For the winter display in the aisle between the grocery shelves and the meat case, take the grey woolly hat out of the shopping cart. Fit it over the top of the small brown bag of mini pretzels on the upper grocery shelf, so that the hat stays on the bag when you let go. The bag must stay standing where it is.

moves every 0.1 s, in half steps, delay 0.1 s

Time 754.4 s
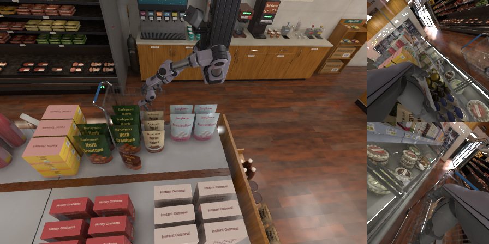C548 R415853594500600500401500489096t515488623i526605624m505606625r484606622l460602603e493751628 L460707501500600500599500511096t515512623i526395624m505394625r484394622l460398603e553624480

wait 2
R499502504500502502500
R495502511499504504500
R493504521497506503500
R492506529497510505500
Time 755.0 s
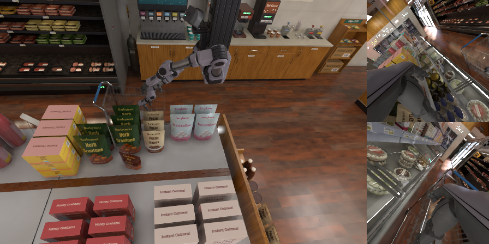C548 R414854596498600499400498492096t515488623i526605624m505606625r484606622l460602603e493752629 L460707501500600500599500511096t515512623i526395624m505394625r484394622l460398603e553624480

R490508537496512509500
R489510543495514511500
R487508552493516515500
R487508559490516516500
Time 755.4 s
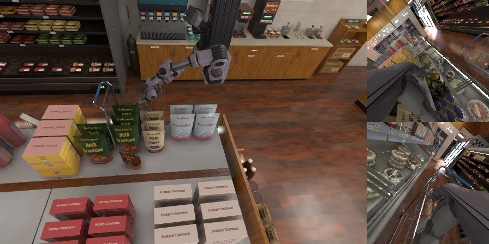C548 R411855605489599496401490502096t515488623i526605624m505606625r484606622l460602603e496755633 L459706501500600500599500511096t515512623i526395624m505394625r484394622l460398603e553624480

R492510564490516516500
R487506571490516518500
R490504576487516522500
R497502581485516521500
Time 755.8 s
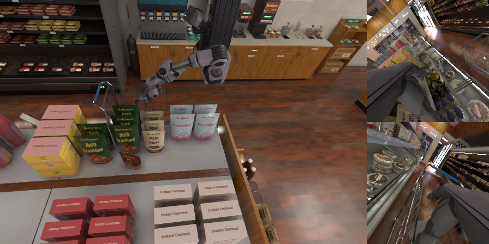C548 R409856617478597491403479513096t515488623i526605624m505606625r484606622l460602603e499758638 L460707501500600500599500511096t515512623i526395624m505394625r484394622l460398603e553624480

R502498582483514523500
R504494583481510522500
R511490582479506522500e542524550
R517486583477504522500e548524551
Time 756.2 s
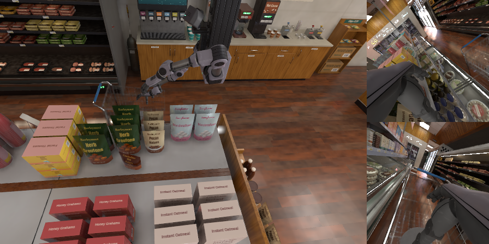C548 R409856635461590481409466526096t515488623i526605624m505606625r484606622l460602603e506763648 L460707501500600500599500511096t515512623i526395624m505394625r484394622l460398603e553624480

R524484577475500519500e550522552
R525478571472498516500
R524470558469494512500
R525462546465492509500
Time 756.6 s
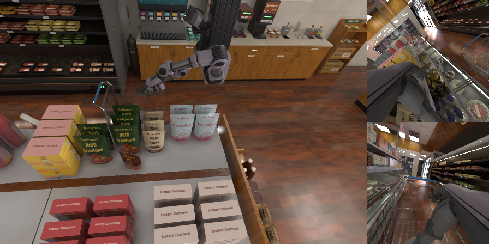C548 R413851650450579464414460532096t515488623i526605624m505606625r484606622l460602603e515768659 L460707501500600500599500511096t515512623i526395624m505394625r484394622l460398603e553624480

R525460536462490504500
R530462533462488498500
R534462530463486492500
R541464527462486486500
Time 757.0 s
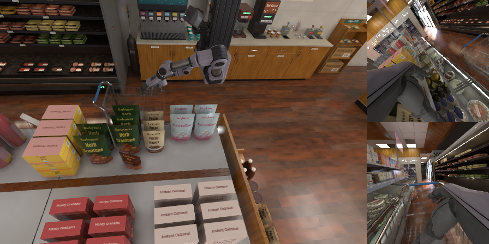C548 R419843657453566441412468535096t515488623i526605624m505606625r484606622l460602603e524769668 L460707501500600500599500511096t515512623i526395624m505394625r484394622l460398603e553624480

R547466527463484480500
R551468528465484474500
R556472526468486468500
R558474525472488461500
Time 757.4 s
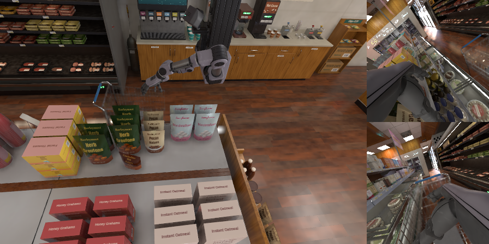C548 R430835662471554421405492529096t515488623i526605624m505606625r484606622l460602603e532768678 L460707501500600500599500511096t515512623i526395624m505394625r484394622l460398603e553624480

R561478528475490456500
R561480528480492451500
R563482530485496446500
R561484532490502445500
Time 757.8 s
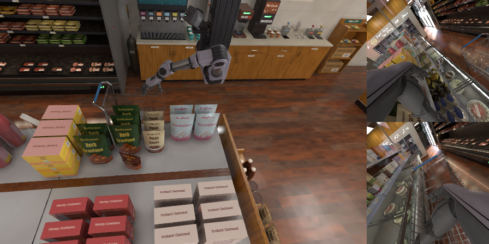C548 R444830667494546411407529522096t515488623i526605624m505606625r484606622l460602603e540765687 L460707501500600500599500511096t515512623i526395624m505394625r484394622l460398603e553624480

R560486536496506444500
R560486536501510441500
R557486539507514442500
R557486541512518443500
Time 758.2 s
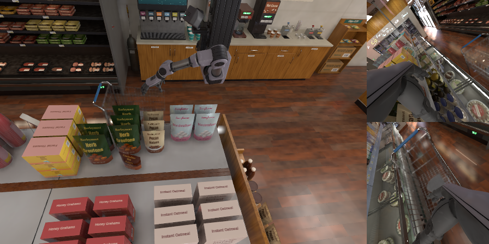C548 R458827674507544410429565526096t515488623i526605624m505606625r484606622l460602603e547760696 L460707501500600500599500511096t515512623i526395624m505394625r484394622l460398603e553624480

R552486542518522447500
R548486543521528449500
R544484544524530456500
R543482546527532459500
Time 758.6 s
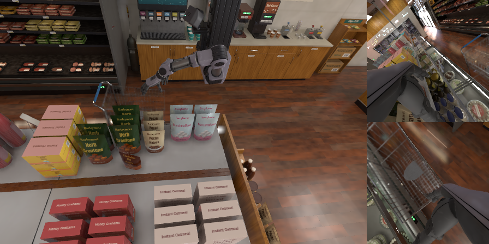C548 R470824685509554416468581549096t515488623i526605624m505606625r484606622l460602603e553752705 L460707501500600500599500511096t515512623i526395624m505394625r484394622l460398603e553624480

R539478545530532464500
R533476546534534468500
R529476545534534475500
R526474542533534481500
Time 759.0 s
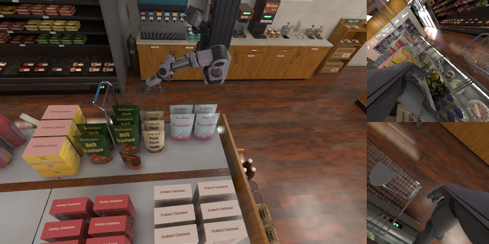C548 R477820694505569428498572569096t515488623i526605624m505606625r484606622l460602603e556747709 L460707501500600500599500511096t515512623i526395624m505394625r484394622l460398603e553624480

R524472540534532485500
R519470537533530489500
R517470532532530493500
R514468532531528497500
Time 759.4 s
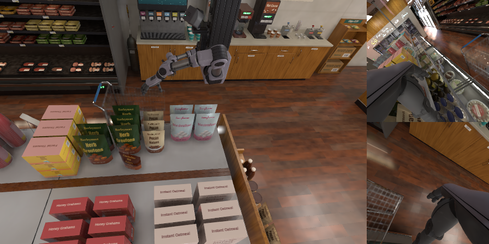C548 R481815704498585447523552582096t515488623i526605624m505606625r484606622l460602603e558741714 L460707501500600500599500511096t515512623i526395624m505394625r484394622l460398603e553624480

R512468527529526498500
R509470524527524500500
R507472522524520501500
R506474520522518503500
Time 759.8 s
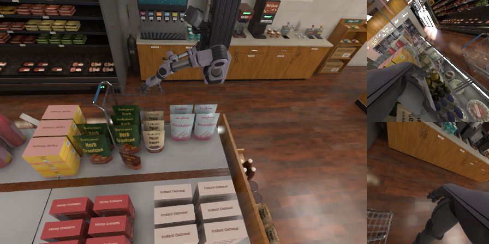C548 R484808710490594467540534585096t515488623i526605624m505606625r484606622l460602603e558736716 L460707501500600500599500511096t515512623i526395624m505394625r484394622l460398603e553624480

R507476516520516504500
R506480511515514505500
R502482511513510505500
R502486509510508502500
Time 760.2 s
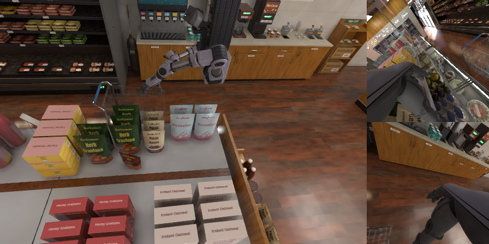C548 R485804714484597482548524584096t515488623i526605624m505606625r484606622l460602603e559733718 L460707501500600500599500511096t515512623i526395624m505394625r484394622l460398603e553624480

R501490504508506502500
R501494504
R500498500
R500498500500500500500
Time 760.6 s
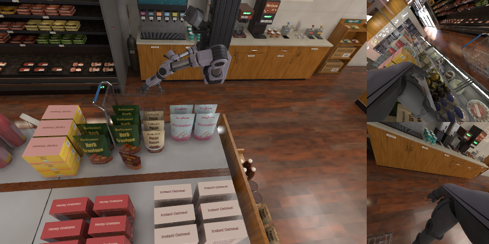C548 R485802715482598487551520584096t515488623i526605624m505606625r484606622l460602603e559732719 L460707501500600500599500511096t515512623i526395624m505394625r484394622l460398603e553624480

hold
hold
Rt500501500i500499500m500499500r500499500l500499500 L501492494500498500500t500499500i500501500m500501500r500501500l500501500
Rt500504501i500496501m500495500r500496500l501497502 L501480484498494502500t500496501i500504501m500504500r500505500l501503502
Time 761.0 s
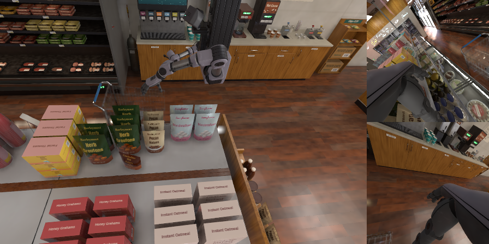C548 R485802715482598487551520584096t515488623i526605624m505606625r484606622l460602603e559732719 L460706500500600500599500511096t515512623i526395624m505394625r484394622l460398603e553624480

Rt500507501i499493501m500492500r501492500l501495503 L502462472496490501500t500493501i499507501m500508500r501508500l501505503
Rt500509501i499491501m500490500r501490500l502493504 L502446462496486501500t500491501i499509501m500510500r501509500l502507504
Rt500510500i499490500m500490500r501490500l502493503 L504430452494482501500t500490500i499510500m500511500r501510500l502507503
Rt500511500i499490500m500490500r501490500l502493503 L510420445493478503500t500489500i499510500m500510500r501510500l502507503
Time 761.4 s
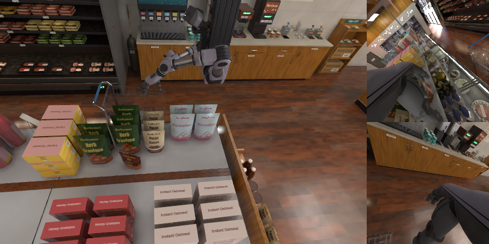C548 R485802715482598487551521584084t515497624i525596626m505596625r485596622l462595607e559732719 L460697494499600497598502520084t515503624i525404626m505404625r485403622l462405607e558624480

Rt500511500i499490500m500490500r501490500l502493502 L514414444495476503500t500489500i499510500m500510500r501510500l502507502
Rt500511500i499490500m500489500r501490500l502491501 L518410445496476501500t500489500i499510500m500511500r501510500l502509501
Rt500505500i500497500m500495500r500495500 L526412448498476502500t500495500i500503500m500505500r500505500
Rt500504500i500497500m500495500r500495500l501495500 L531412452500476502500t500496500i500503500m500505500r500505500l501505500
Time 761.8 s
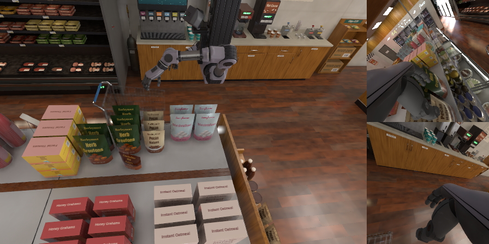C548 R485802715482598487551521584057t515511624i524583626m505583625r486583622l464584609e559732719 L463679482498600494593504536057t515489624i524417626m505417625r486417622l464416609e566623480

Rm500499500l501497500 L539412453502476502500m500501500l501503500
Rt500515498i499491499m500496499 L544414456502478502500t501485498i499509499m500504499
Rt500501500i500498500m500498500 L550416460503478503500t500499500i500502500m500502500r500501500
Rt500507500i500495500m500496500 L555416463503476503500t500493500i500505500m500503500
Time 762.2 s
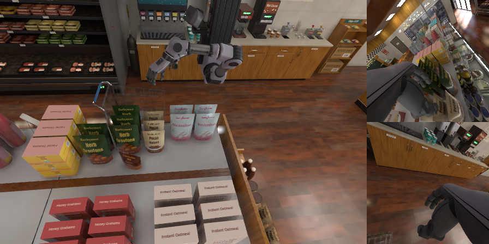C548 R485802715482598487551521584043t515520624i523577625m505579625r486580622l465580609e559732719 L474658471496600496584506553043t516480624i523423625m505421625r486420622l465420609e576623481

Rt500494501i500502500m500500501 L561422466505476503500t499506501i500498500m500500501
Rt500496500m500501500 L566424469508478502500i500498500m500499500
L571426473510478502500
L575428475512480503500
